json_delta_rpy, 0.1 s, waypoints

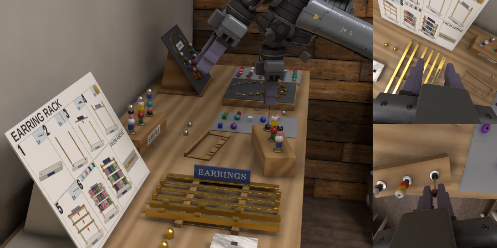R 258 4 145, 0 0 -100, 13 -99 0, 13. L 430 302 327, 57 8 -82, 14 -99 0, 40. Base. Camera 364 1515 655, 8 -93 -36, -100 -9 1

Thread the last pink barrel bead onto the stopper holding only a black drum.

{"right": {"position": {"x": 0.3, "y": -0.3, "z": -27.2}, "rotation": {"roll": 0.0, "pitch": -0.1, "yaw": 0.0}, "grip": 0.10}, "left": {"position": {"x": 0.2, "y": -0.1, "z": 0.7}, "rotation": {"roll": 0.4, "pitch": 0.5, "yaw": -0.3}}, "base": {"forward": 0.1, "left": 0.4, "turn_left": 0.0}}
